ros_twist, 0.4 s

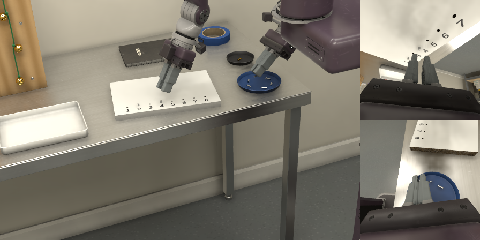R 379 136 61, -13 75 -65, 99 17 0, 4. L 395 416 68, -12 50 -86, -97 -25 -1, 14. Camera -1006 836 855, 81 -27 -52, -34 -94 -6

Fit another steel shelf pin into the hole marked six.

right_twist: {linear: {x: 0.042, y: -0.035, z: 0.061}, angular: {x: 0.03, y: 0.00, z: -0.08}}
right_gripper: {position: 0.005}
left_twist: {linear: {x: -0.005, y: -0.107, z: 0.033}, angular: {x: -0.63, y: -0.24, z: -0.06}}
left_gripper: {position: 0.014}
